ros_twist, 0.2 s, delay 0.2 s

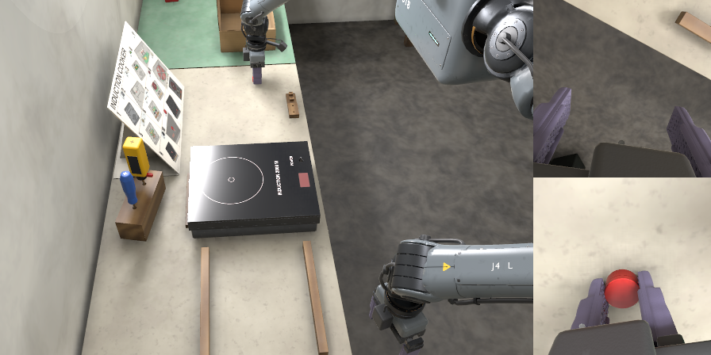R 285 -684 796, 0 0 -100, -12 -99 0, 31. L 220 401 967, 0 0 -100, 17 -98 0, 94. Base. Camera 536 810 1900, -13 -67 -73, -98 19 0

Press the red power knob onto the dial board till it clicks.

right_twist: {linear: {x: -0.003, y: 0.109, z: 0.051}, angular: {x: 0.01, y: 0.01, z: -0.01}}
right_gripper: {position: 0.000}
left_twist: {linear: {x: 0.000, y: 0.000, z: 0.000}, angular: {x: 0.00, y: 0.00, z: 0.00}}
left_gripper: {position: 0.094}
cmd_vel: {linear: {x: 0.000, y: 0.000}, angular: {z: 0.00}}
